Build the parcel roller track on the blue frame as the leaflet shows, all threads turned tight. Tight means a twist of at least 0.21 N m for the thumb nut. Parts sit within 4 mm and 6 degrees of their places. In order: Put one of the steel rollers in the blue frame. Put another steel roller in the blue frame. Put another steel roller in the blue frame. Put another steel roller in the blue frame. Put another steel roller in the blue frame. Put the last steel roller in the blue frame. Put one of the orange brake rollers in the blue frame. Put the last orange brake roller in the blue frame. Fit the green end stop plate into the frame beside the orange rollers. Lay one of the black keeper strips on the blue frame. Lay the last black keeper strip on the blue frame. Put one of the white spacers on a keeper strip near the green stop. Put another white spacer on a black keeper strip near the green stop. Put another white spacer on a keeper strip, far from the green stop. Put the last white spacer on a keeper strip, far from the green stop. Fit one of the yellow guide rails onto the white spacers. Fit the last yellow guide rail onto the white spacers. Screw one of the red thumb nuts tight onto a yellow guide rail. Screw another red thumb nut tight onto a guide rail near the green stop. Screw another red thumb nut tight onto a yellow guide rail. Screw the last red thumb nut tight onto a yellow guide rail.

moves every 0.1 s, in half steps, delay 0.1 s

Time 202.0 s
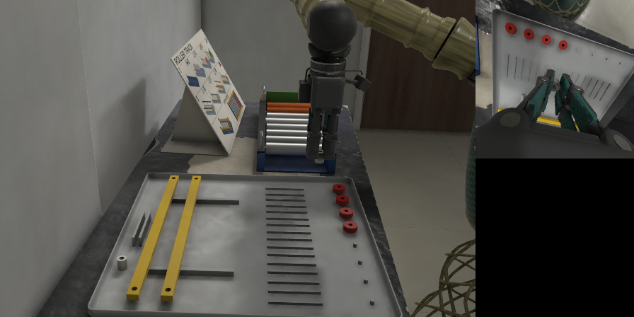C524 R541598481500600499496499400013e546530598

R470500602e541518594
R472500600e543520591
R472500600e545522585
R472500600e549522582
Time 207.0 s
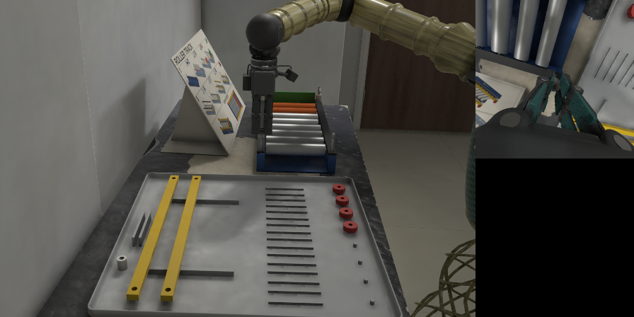C524 R516615552500600500497500400013e579553655

hold
hold
R497504498
R498506499
R501506498
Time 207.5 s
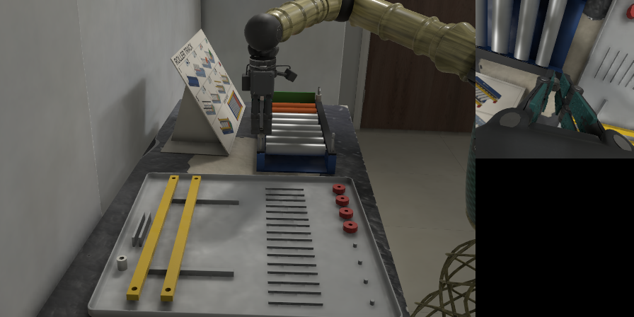C524 R516615552501600500497500400013e579553654

R501508498
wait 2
R501504498
R501502498e500508503
R500502500
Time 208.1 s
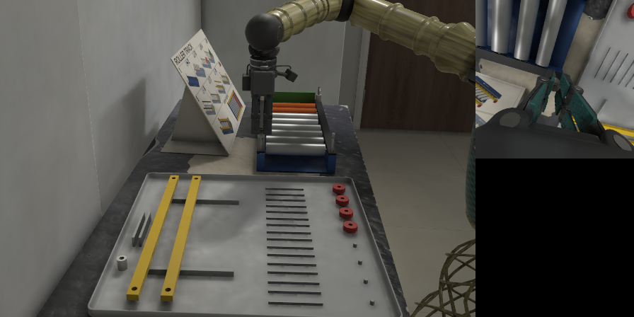C524 R516615552500600500497500400013e579553655

R500502503
hold
hold
R501500496
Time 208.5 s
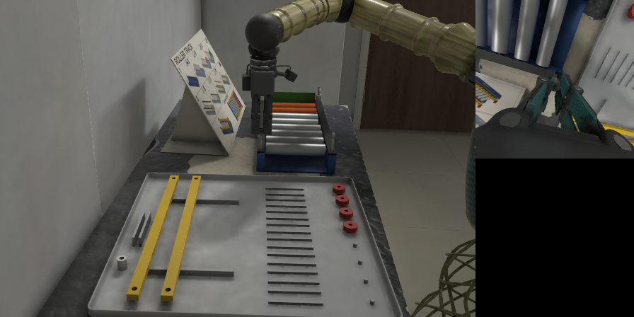C524 R516615552500600499497499400013e579554655

R499500492
R500500493
hold
hold
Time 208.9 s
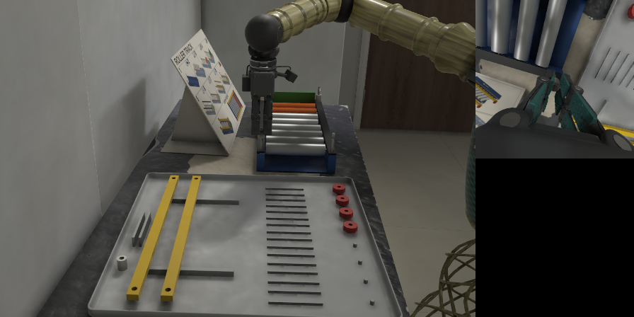C524 R516615552501600500497500400013e578553654

hold
R500502497
R500504500
hold
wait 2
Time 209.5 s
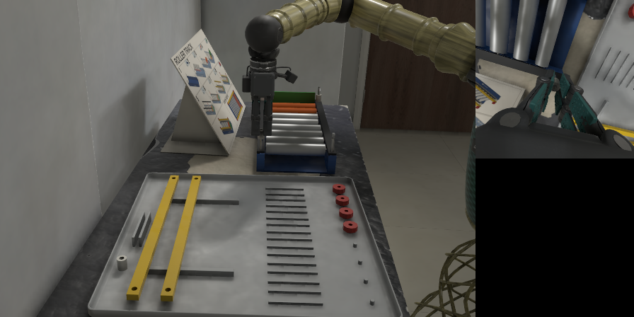C524 R516616552501600499497499400013e579554655

R500506497
R500512497
R501526498
R501534498
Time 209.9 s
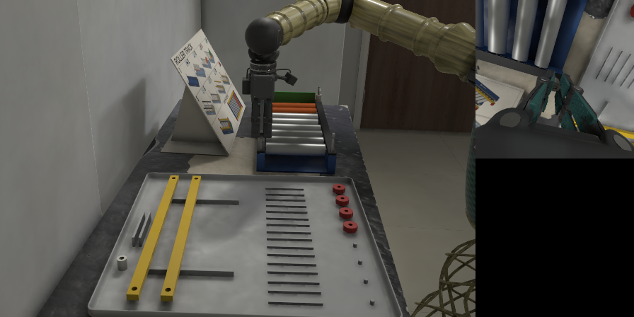C524 R516618552501600500497500400013e579554655

R501528498
R501516498e497514500
hold
hold
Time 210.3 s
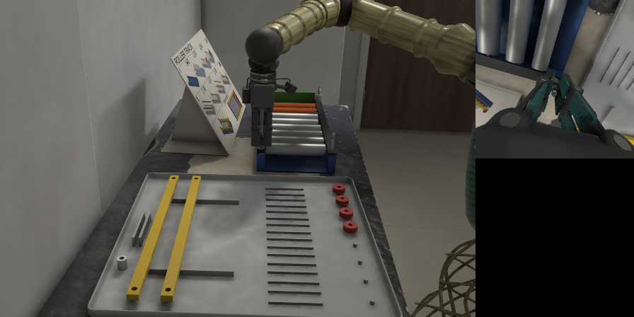C524 R516623552500600500497500400013e578556655

hold
hold
R501500498500500500513
hold
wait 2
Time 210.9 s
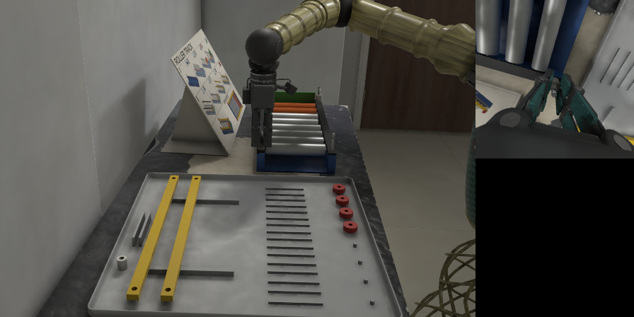C524 R516623552500600499497499400024e578557655

R498498499
R498490499
R500480500
R500462500
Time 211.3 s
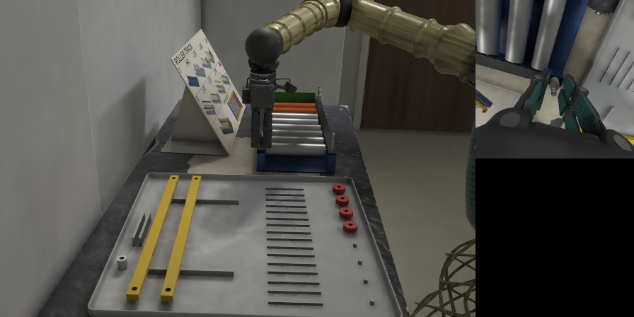C524 R516622552501600499497499400026e578556655

R500446497
R491438481e489476485
R478442462500498500500
R461462437
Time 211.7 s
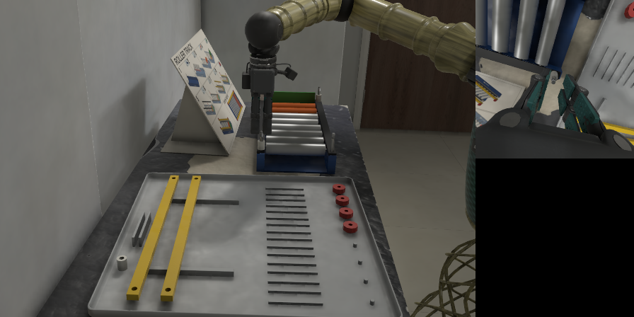C524 R515612550500600499497499400026e578552654

R450480416500496500500e432478431
R444494407e426486422
R444500407502496501500e428488415
R445500408502494501500e434492415
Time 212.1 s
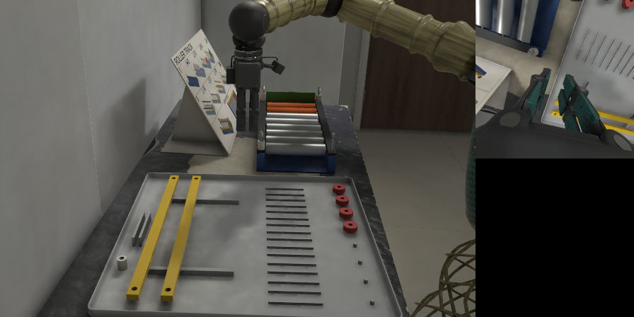C524 R505606534501600499499499400026e564547639

R445498406e437494413
R442500406499496502500e444496414
R444500407499496502500e447498412
R444500407499496502500e449500406
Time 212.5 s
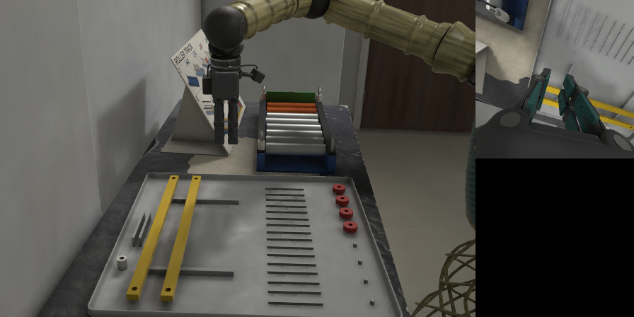C524 R493606514501600500503500400026e551545619

R442500406500496503500e455500405
R442500406500496503500e459502403
R444502407499496502500e463504401
R445502408499496502500e467506399
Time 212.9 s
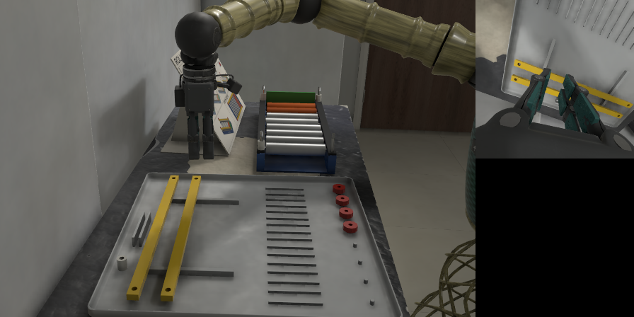C524 R481606493501600500506500400026e540545597

R444502407500496503500e470510394
R444502407500494503500e474512392
R444506407e480514389
R443512409499496502500e485520388
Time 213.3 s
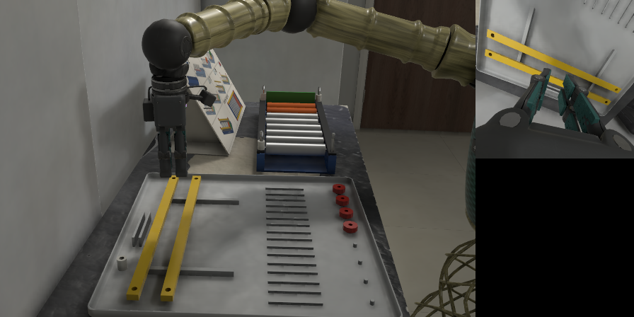C524 R469606472501600500510500400026e534547574

R443520409500496503500e490526381
R445530413500496503500e494532379
R450540419500496503500e499540383
R460552436
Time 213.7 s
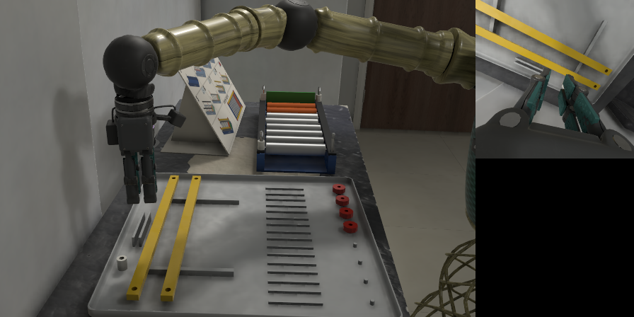C524 R457611452501600500512500401026e531553547

R471562454499498504500
R482558477
R492550494
R497532500
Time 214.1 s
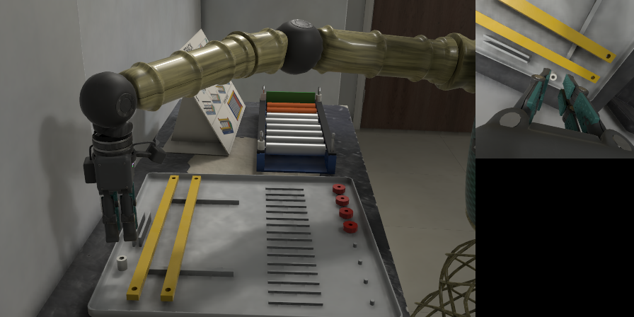C524 R451623441500600500514500401026e532561530

R499518502
hold
hold
hold
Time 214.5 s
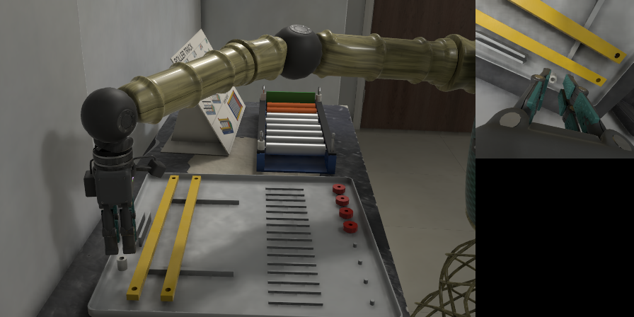C524 R451627441500600500514500401026e532563530

hold
hold
R499506502500500500504
R499514502
R498528503
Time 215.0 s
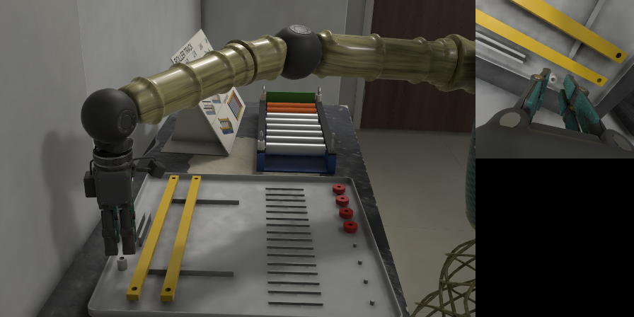C524 R450628442499600500514500401030e532564530

R498536503e498524503
R499530502e498524503
R500518500
hold
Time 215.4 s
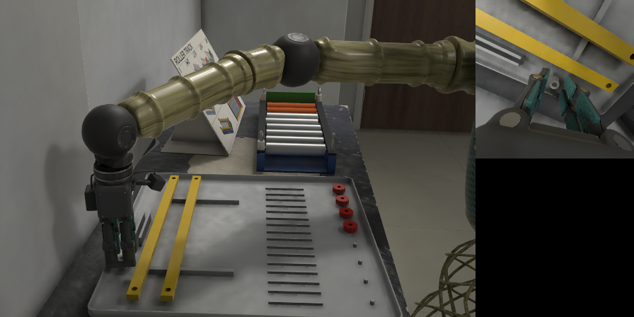C524 R450635442500600500514500401030e532568531

hold
hold
R500500500500500500470
hold
hold
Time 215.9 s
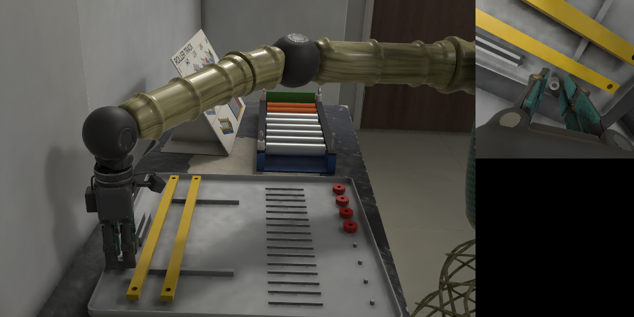C524 R450635442499600500514500401030e531568531

hold
hold
hold
R500494500
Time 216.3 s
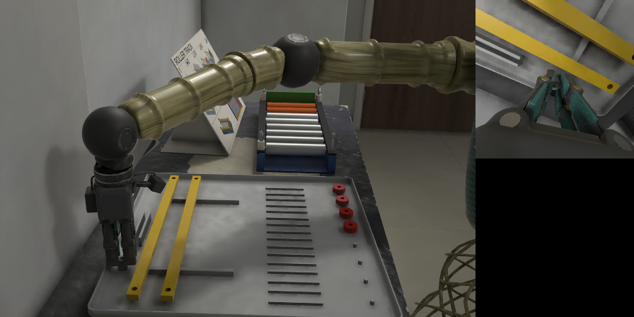C524 R450635442499600500514500401012e531568531

R500486500
R502470501
R502448501
R508426506
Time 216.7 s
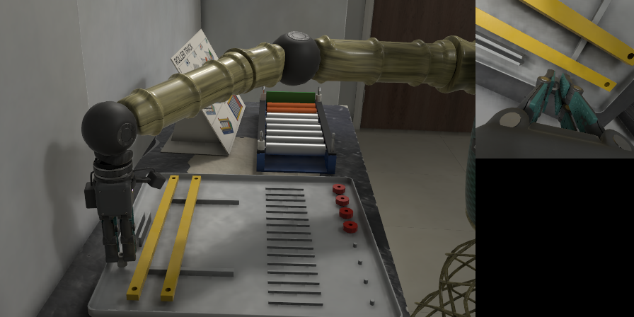C524 R450632442499600500514500401012e532566531

R521410515e501452533
R535408530e499448559
R548416547e500446582
R560430556500498497500e504448600
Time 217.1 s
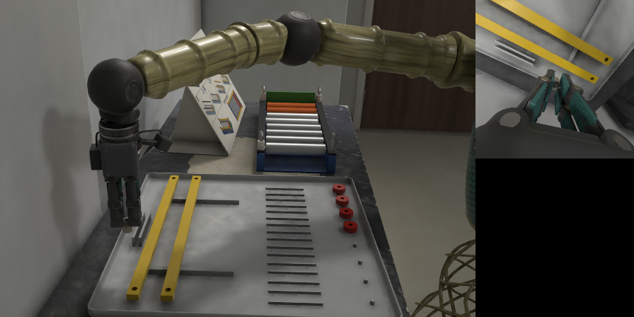C524 R454614446499600500514500401012e532556538

R570446563e507458606
R574456568e511464607
R577466571e516470608
R580474573e520474606
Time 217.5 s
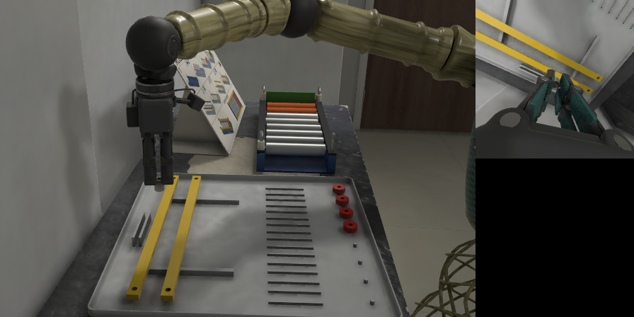C524 R468601459499600500515500401012e533545561

R582482574e524478604
R582488574e526486600
R580492573e528490597
R580494573500498497500e532492595
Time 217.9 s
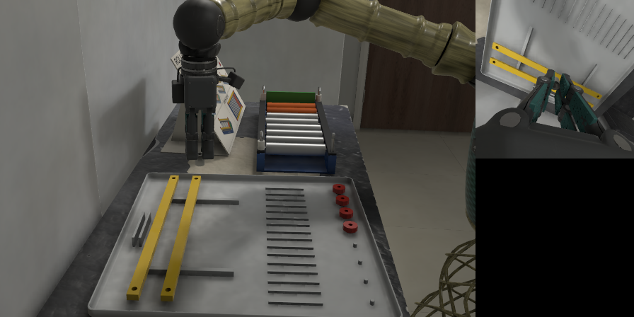C524 R486597475499600500515500401012e538540585

R584498576e536494593
R584500576e539498590
R582500574e541498587
R582500574e544500586
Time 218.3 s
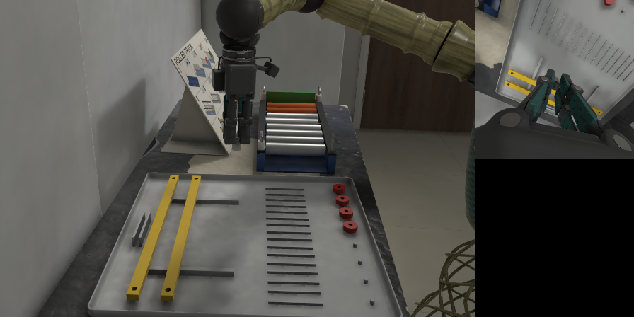C524 R503596492499600499516499401012e546539605

R582500574e546504583
R582502574e550506581
R583502573501498496500e552506578
R583500573e557506578
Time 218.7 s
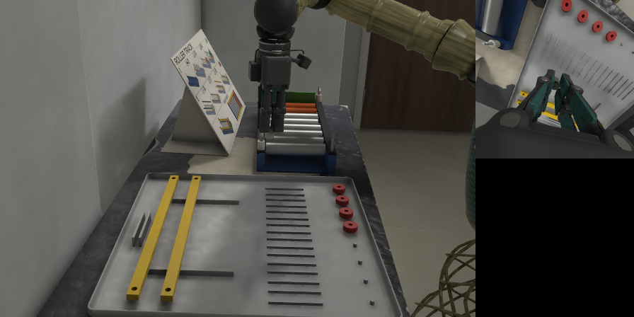C524 R521596509499600499516499401012e556539624

R582500574e561510579
R582500574501500498500e565512577
R582502574e569514575
R582502574e573518573
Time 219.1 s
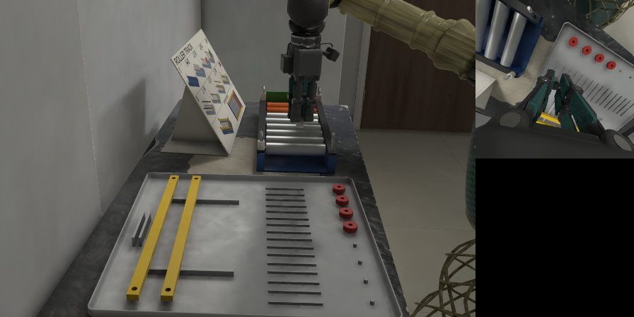C524 R538596525500600499517499401012e569541642

R580502573e579520572
R578508569500498497500e579522565
R570516563e574530558
R550526546
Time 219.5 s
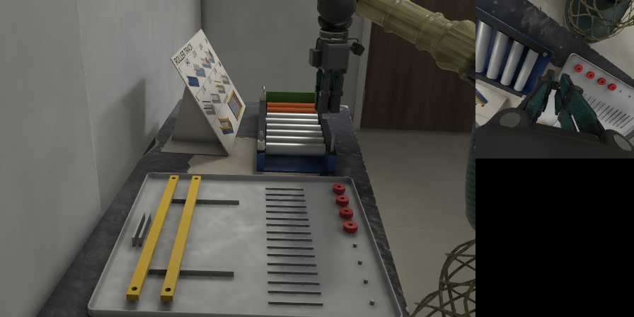C524 R556596541500600499517499402012e586545658

R528538526
R513536509
R505522504
R502510501
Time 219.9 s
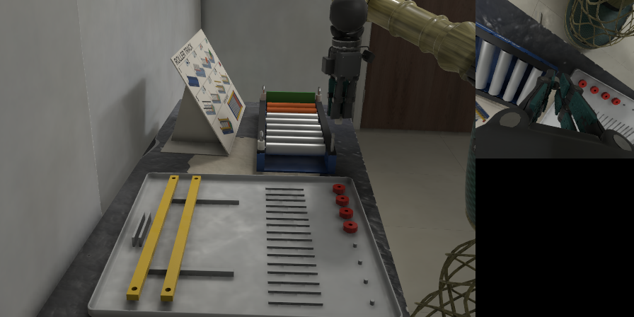C524 R563603548501600499518499402012e594551665

hold
hold
hold
hold
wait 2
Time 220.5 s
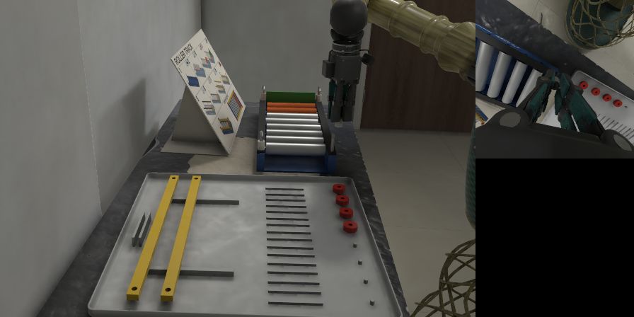C524 R563605548501600499518499402012e595551665

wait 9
R496508502
R491518506
R488524506
R491526506
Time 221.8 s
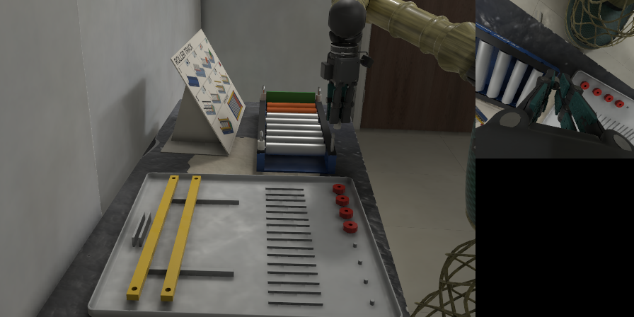C524 R562607549501600499518499402012e595552665

R496526502
R500524500
R500520500
R500516500e497510498
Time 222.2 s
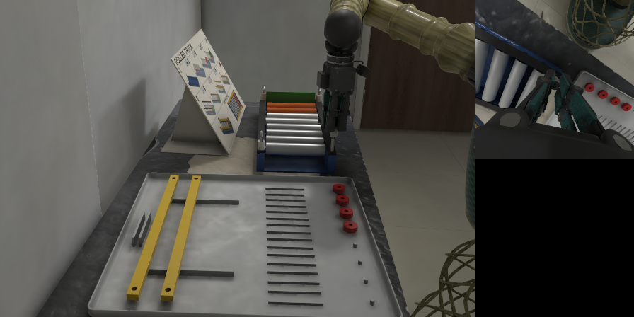C524 R561612550501600499518499402012e595554666

R500510497e496510499
Re497506500
hold
hold
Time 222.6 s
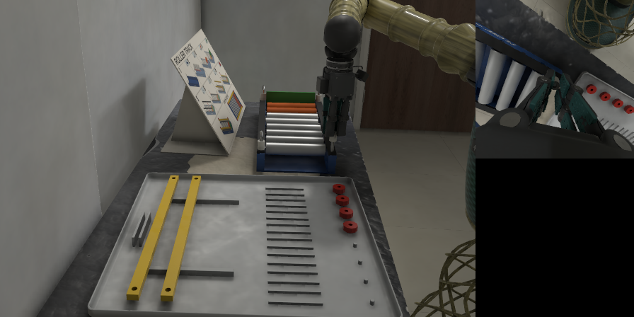C524 R561615550501600499518499402012e594556666

R500504500
R500512500
R501524498
R501534498
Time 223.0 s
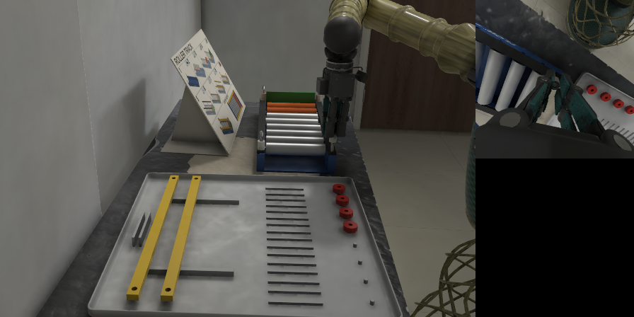C524 R561616550501600499518499402012e594557666

R500528500
R500516500
hold
hold
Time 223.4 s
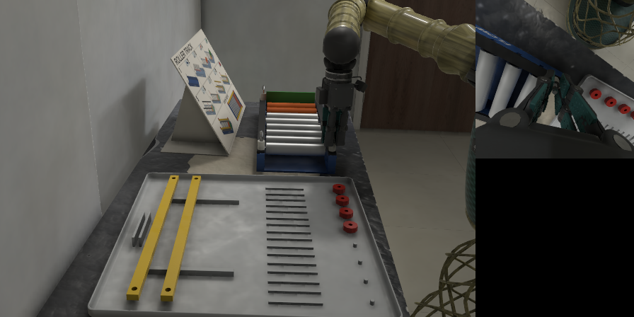C524 R561622550501600499518499402012e593559666

hold
R501500498500500500538
hold
hold
hold
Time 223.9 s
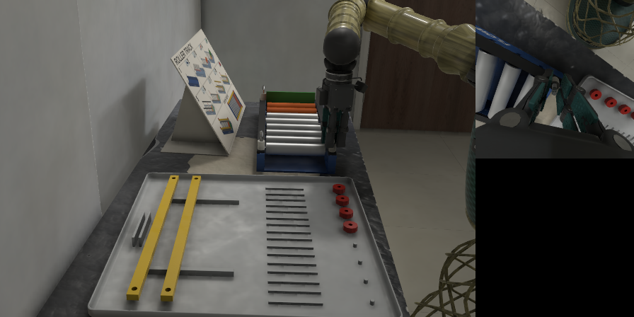C524 R561622550501600499518499402029e593559666

hold
hold
R498494499
R498488499
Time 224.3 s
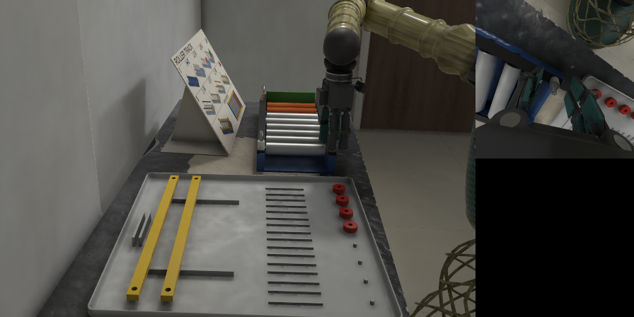C524 R561622550501600499518499402050e593559666

R501472498
R501454498e504482498
R495438494500504500500e497478493
R482432484500510500500e485470484
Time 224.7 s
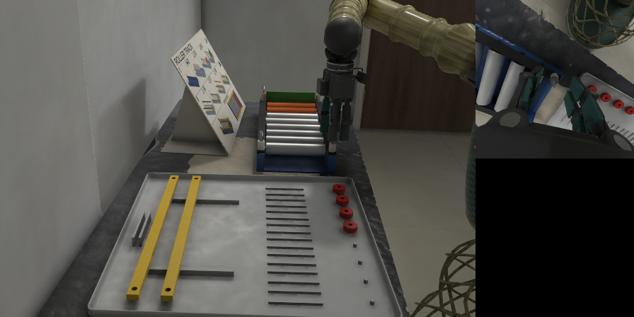C524 R561614550500600499517499402050e594556666

R460442466500520500500e460462466
R437460447502534501500e434460447
R422478434502542501500e421464435
R417492430500546500500e422470431
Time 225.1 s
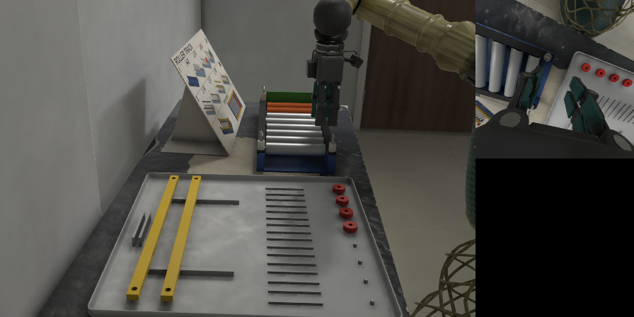C524 R551603541500600500498500400050e586548659

R419498431500546500500e426474429
R417500430499546502500e431476428
R417500427499548502500e435478426
R417500430500548503500e440482426
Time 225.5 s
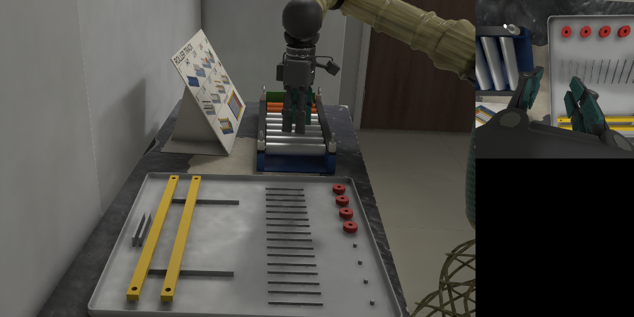C524 R533602525501600500463500407050e570542643

R417500430500546503500e442484423
R417500430499546502500e446486421
R416500429499546502500e450486422
R415502430500546503500e453488419
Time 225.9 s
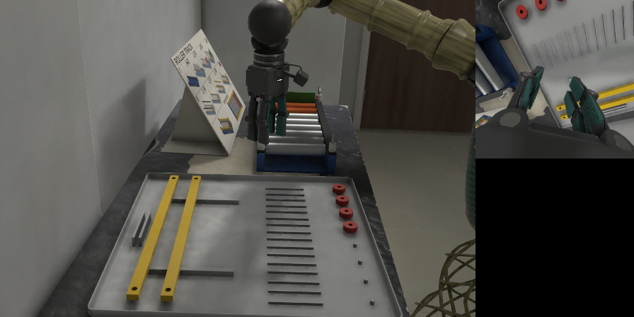C524 R515602509501600500433501426050e557538625

R417502430500546503500e457490419
R417500430500548503500e460494416
R419500431500546503500e462496416
R417502430498546503500e465496413
